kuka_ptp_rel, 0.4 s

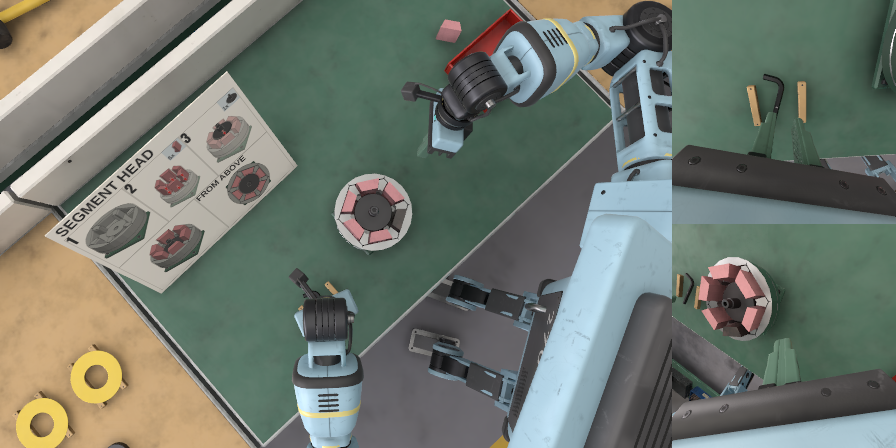R joints 41 77 -21 127 -88 82 -147, 371 -331 160, 13 32 -94, 16 -94 -30, 0. L joints 80 14 -71 91 -116 101 22, 462 24 71, 1 -1 -100, -75 -67 0, 22. Torso joints 479. Base. Camera 470 -53 1042, 3 -10 -99, -96 -30 0

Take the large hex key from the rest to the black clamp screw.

L: PTP_REL {A1 0.06, A2 0.13, A3 -1.17, A4 -0.37, A5 -1.26, A6 -0.07, A7 -0.81}
